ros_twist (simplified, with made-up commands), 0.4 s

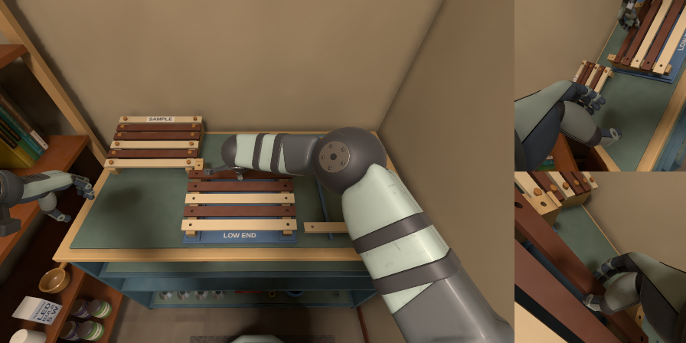R 610 54 116, 3 -1 -100, 100 1 3, 26, tips 13 20 104, 20 58 105, 5 58 105, -9 36 47. L 396 380 257, 1 -1 -100, -94 34 -1, 45, tips 13 -11 104, 18 -68 105, 3 -68 106, -11 -68 102. Base. Head 0 49. Camera 132 3 670, 66 0 -75, 0 -100 0

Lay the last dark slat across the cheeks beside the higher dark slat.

right_twist: {linear: {x: 0.000, y: 0.000, z: 0.001}, angular: {x: 0.00, y: 0.00, z: 0.00}}
right_gripper: {position: 0.028}
right_thumb: {thumb_x: -0.001, thumb_y: -0.022, thumb_z: 0.003}
right_index: {index_x: 0.000, index_y: 0.011, index_z: 0.001}
right_middle: {middle_x: 0.001, middle_y: 0.011, middle_z: 0.001}
right_ring: {ring_x: 0.000, ring_y: 0.000, ring_z: 0.000}
left_twist: {linear: {x: 0.000, y: 0.000, z: 0.000}, angular: {x: 0.00, y: 0.00, z: 0.00}}
left_gripper: {position: 0.045}
left_thumb: {thumb_x: 0.000, thumb_y: 0.000, thumb_z: 0.000}
left_index: {index_x: 0.000, index_y: 0.000, index_z: 0.000}
left_middle: {middle_x: 0.000, middle_y: 0.000, middle_z: 0.000}
left_ring: {ring_x: 0.000, ring_y: 0.000, ring_z: 0.000}
cmd_vel: {linear: {x: 0.000, y: 0.000}, angular: {z: 0.000}}
head: {pan: 0.00, tilt: 0.00}
